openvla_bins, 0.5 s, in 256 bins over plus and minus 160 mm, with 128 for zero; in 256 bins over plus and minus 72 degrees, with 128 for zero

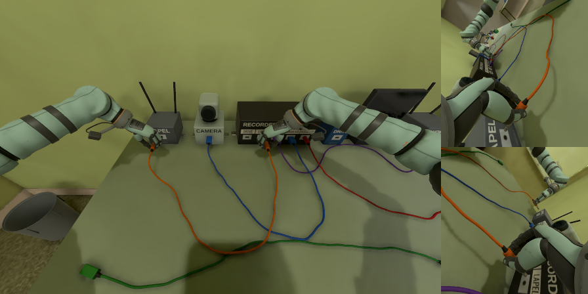R 171 -2 538, 0 62 78, -100 -1 0, 11, tips 13 27 104, 17 50 105, 4 50 105. L -247 -3 538, 1 61 79, -100 -1 2, 10, tips 14 -27 105, 17 -49 105, 4 -49 105. Base. Head 0 32. Camera 448, 0 -72 -70

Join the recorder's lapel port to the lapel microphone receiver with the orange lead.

128 129 152 129 128 128 0 128 128 128 128 128 128 128 128 128 129 127 153 128 129 130 0 128 128 128 128 128 128 128 128 128 128 128 128 128 128
